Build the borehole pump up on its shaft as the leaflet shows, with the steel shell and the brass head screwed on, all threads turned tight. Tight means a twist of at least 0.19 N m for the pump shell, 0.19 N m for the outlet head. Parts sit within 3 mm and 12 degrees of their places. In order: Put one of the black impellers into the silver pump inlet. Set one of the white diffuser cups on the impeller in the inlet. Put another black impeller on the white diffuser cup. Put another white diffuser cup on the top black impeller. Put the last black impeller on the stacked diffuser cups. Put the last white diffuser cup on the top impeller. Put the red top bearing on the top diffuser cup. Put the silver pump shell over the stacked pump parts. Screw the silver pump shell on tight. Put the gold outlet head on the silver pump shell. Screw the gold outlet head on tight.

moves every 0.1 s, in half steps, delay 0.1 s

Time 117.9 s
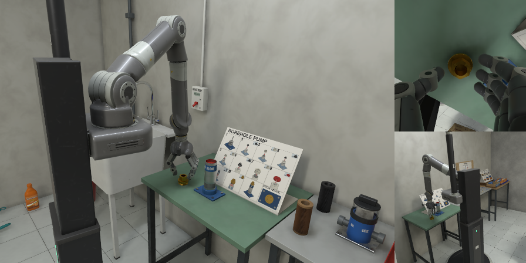C518 R485649550505600503598495480057t500459676i530540678m500539678r470540678e469483534

R501516497
R499506498499500498500
hold
hold
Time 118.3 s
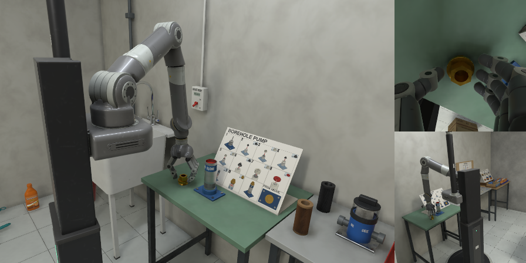C518 R485654550506600499598494479057t500459676i530540678m500539678r470540678e466488538

hold
hold
R500498500
hold
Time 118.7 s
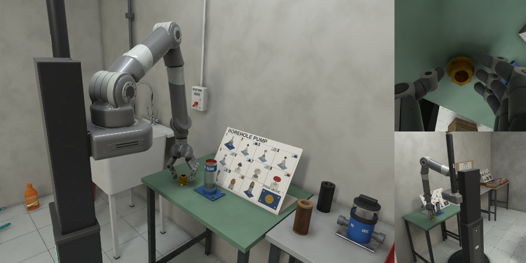C518 R485654550506600499598494479057t500459676i530540678m500539678r470540678e466488538

R500498500
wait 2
Rt500503500i500497500m500497500r500496500
Rt500511500i500489500m500488500r500488500
Rt500512500i500488500m500488500r500488500
